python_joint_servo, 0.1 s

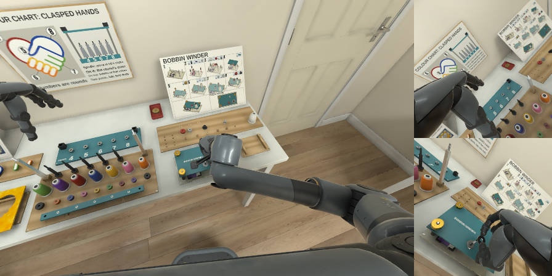R joints 25 41 -60 126 9 -79 63, 462 -38 93, 0 0 -100, 97 23 0, 7, tips 17 29 108, 25 61 109, 6 44 65, -13 41 58. L joints 3 58 22 131 59 -96 24, 480 400 324, 0 1 -100, -100 -1 0, 96, tips 17 13 122, 29 -106 123, 6 -107 125, -18 -107 121. Torso joints 703. Base. Head -5 52. Camera 125 -7 645, 61 -5 -79, -9 -100 0
right.servo_j([0.433, 0.721, -1.052, 2.198, 0.156, -1.381, 1.099])
right.gripper.move(0.007)
right.move_thumb(0.017, 0.029, 0.108)
right.move_index(0.025, 0.061, 0.109)
right.move_middle(0.006, 0.044, 0.065)
right.move_ring(-0.013, 0.041, 0.058)
left.servo_j([0.045, 1.004, 0.390, 2.278, 1.023, -1.668, 0.415])
left.gripper.move(0.096)
left.move_thumb(0.017, 0.013, 0.122)
left.move_index(0.029, -0.106, 0.123)
left.move_middle(0.006, -0.107, 0.125)
left.move_ring(-0.018, -0.107, 0.121)
torso.move(0.703)
base.move(0.000, 0.000, 0.000)
head.move(-0.086, 0.906)

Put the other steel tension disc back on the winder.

right.servo_j([0.431, 0.705, -1.067, 2.180, 0.138, -1.376, 1.106])
right.gripper.move(0.000)
right.move_thumb(0.018, 0.033, 0.106)
right.move_index(0.025, 0.057, 0.108)
head.move(-0.088, 0.905)
